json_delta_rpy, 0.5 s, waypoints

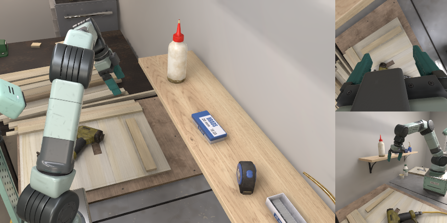R 290 403 422, 39 -11 -91, -35 -94 -3, 94. Camera 82 -649 1116, 28 74 -61, 94 -34 3

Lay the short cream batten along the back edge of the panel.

{"arm": {"position": {"x": 8.5, "y": 38.6, "z": -180.9}, "rotation": {"roll": 8.0, "pitch": 18.0, "yaw": -27.3}}}
